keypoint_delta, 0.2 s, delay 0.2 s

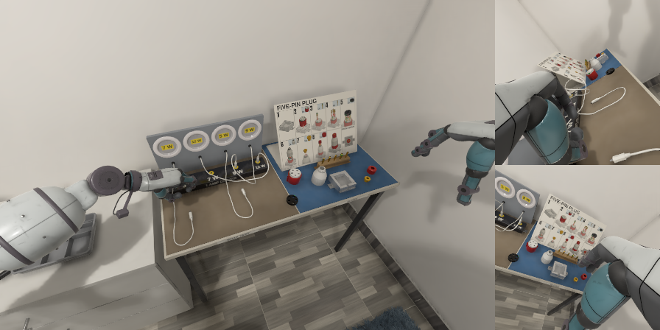R 443 366 333, 0 100 0, -9 0 100, 119, tips 21 -14 152, 30 130 154, 6 130 155. L -224 626 467, 28 93 24, -82 36 -44, 7, tips 24 -39 133, 26 -78 135, 9 -54 93. Base. Head -5 46. Camera 748, 0 72 70, 100 0 0

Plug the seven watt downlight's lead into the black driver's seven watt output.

R501500500499501501499500501 L525557515438507470436525461t500500500i500500500m500500500 B500500500 E499500
